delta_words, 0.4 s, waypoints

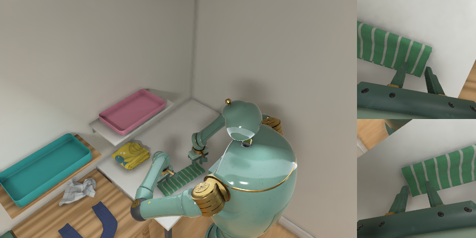R 126 1276 1016, 0 100 0, -84 0 -54, 40. L -64 1277 877, 5 100 0, -72 4 -69, 40. Base. Camera 2106, 1 67 74, 100 -1 0

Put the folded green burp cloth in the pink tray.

R down 2 ccw 4 L right 3 down 2 cw 6 tipleft 3 B500500500
